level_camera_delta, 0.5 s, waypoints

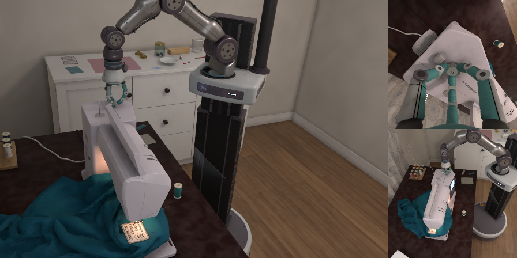R -238 578 1228, 0 100 0, 68 0 -73, 17, tips 0 -15 123, 14 8 122, -14 8 122. Camera 898, 4 48 88, 100 -8 0

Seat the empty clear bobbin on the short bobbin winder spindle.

R502483499500500500503t500497500i502501500m498501500
